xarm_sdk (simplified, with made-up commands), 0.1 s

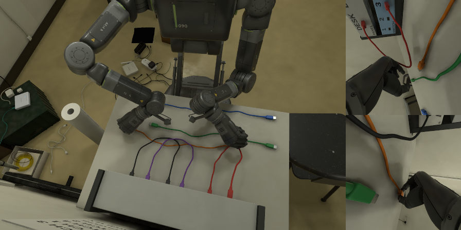R 436 -263 794, -27 -67 -69, 93 -37 0, 3, tips 15 33 124, 16 57 125, 6 45 63, -10 42 56, -22 42 51. L 446 239 842, -20 79 -59, -97 -24 0, 19, tips 15 -23 124, 15 -70 125, 7 -44 74, -10 -40 66, -21 -39 59. Camera 756 89 1653, -41 -15 -90, -17 98 -9
right.set_servo_cartesian([435.6, -263.3, 794.0, -179.6, 46.1, 68.8])
right.set_gripper_position(27)
right.move_thumb(15.0, 33.2, 123.9)
right.move_index(15.9, 57.5, 125.2)
right.move_middle(6.1, 45.0, 63.2)
right.move_ring(-9.8, 42.2, 56.0)
right.move_little(-22.1, 41.8, 50.9)
left.set_servo_cartesian([446.3, 238.7, 842.1, -179.9, 54.0, -75.9])
left.set_gripper_position(165)
left.move_thumb(14.9, -23.2, 123.9)
left.move_index(15.2, -69.9, 125.0)
left.move_middle(6.6, -43.7, 73.8)
left.move_ring(-10.0, -40.3, 65.8)
left.move_little(-21.3, -38.7, 59.2)

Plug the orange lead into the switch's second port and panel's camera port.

right.set_servo_cartesian([436.0, -263.3, 793.9, -179.6, 46.1, 68.8])
right.set_gripper_position(0)
right.move_thumb(16.7, 47.0, 119.5)
right.move_index(18.3, 45.4, 121.0)
right.move_middle(6.0, 45.0, 63.0)
right.move_ring(-9.9, 42.3, 55.9)
right.move_little(-21.8, 41.8, 50.8)
left.set_servo_cartesian([451.1, 250.7, 835.4, -179.9, 54.1, -75.9])
left.set_gripper_position(163)
left.move_thumb(15.1, -23.1, 123.9)
left.move_index(15.2, -69.6, 125.0)
left.move_middle(6.6, -43.9, 73.6)
left.move_ring(-9.6, -41.1, 65.3)
left.move_little(-20.9, -38.8, 59.2)
